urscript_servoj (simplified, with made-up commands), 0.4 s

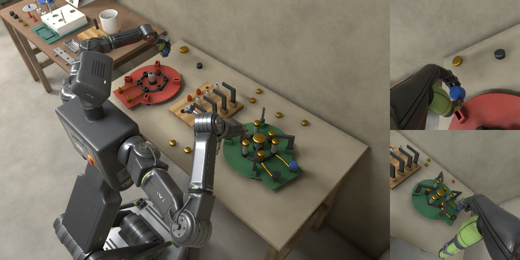R joints 62 107 -22 133 -76 82 -145, 299 -360 1154, 0 1 -100, 100 -1 0, 96, tips 15 -12 123, 21 106 124, 4 106 125, -13 107 122, -28 104 102. L joints 88 50 -94 63 67 -55 42, 653 425 939, 1 0 -100, -94 -34 -1, 25, tips 15 -28 124, 24 -67 125, 6 -68 125, -10 -42 56, -22 -42 51. Torso joints 408. Base. Camera -256 -847 2082, 42 50 -76, 72 -69 -6
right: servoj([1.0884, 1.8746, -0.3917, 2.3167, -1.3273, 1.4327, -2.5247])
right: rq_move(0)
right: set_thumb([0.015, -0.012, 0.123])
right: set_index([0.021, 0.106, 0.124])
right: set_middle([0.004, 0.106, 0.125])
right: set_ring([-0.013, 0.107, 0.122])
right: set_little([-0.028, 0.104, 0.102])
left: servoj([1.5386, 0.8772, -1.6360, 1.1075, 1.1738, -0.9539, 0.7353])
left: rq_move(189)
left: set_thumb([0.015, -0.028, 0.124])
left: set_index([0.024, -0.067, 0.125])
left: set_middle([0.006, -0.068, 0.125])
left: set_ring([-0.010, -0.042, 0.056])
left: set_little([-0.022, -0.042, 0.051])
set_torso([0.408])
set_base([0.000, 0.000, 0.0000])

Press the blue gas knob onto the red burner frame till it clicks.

left: servoj([1.5709, 1.2137, -1.5516, 1.5662, 1.3847, -0.9589, 0.3079])
left: rq_move(229)
left: set_thumb([0.019, -0.062, 0.109])
left: set_index([0.021, -0.047, 0.119])
left: set_middle([0.005, -0.051, 0.118])
left: set_ring([-0.011, -0.043, 0.056])
left: set_little([-0.021, -0.041, 0.051])
set_base([0.000, 0.000, 0.0002])
